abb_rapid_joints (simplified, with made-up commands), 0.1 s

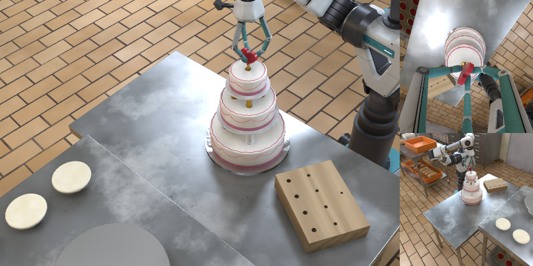R joints 148 42 -103 87 -56 109 38, 505 -168 372, -3 1 -100, -99 -17 2, 14, tips 0 -17 197, 8 8 197, -8 8 197. Torso joints 184. Base. Camera 1246 674 1292, -37 -56 -74, -80 60 -6
MoveAbsJ [147.9,41.6,-103.2,86.9,-55.9,109.4,37.8], v10, fine, tool0;
g_MoveTo 14.4;
Set_thumb [0.0,-17.3,196.7];
Set_index [8.5,8.5,196.8];
Set_middle [-8.1,8.4,197.4];
Set_torso [184.3];
Set_base [0.0,0.0,0.0];

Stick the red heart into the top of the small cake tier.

MoveAbsJ [149.6,39.6,-102.2,82.2,-54.8,113.0,36.6], v200, fine, tool0;
g_MoveTo 33.1;
Set_thumb [0.0,-25.3,198.7];
Set_index [18.5,11.5,198.8];
Set_middle [-19.1,11.4,198.4];
Set_base [0.1,0.0,0.0];
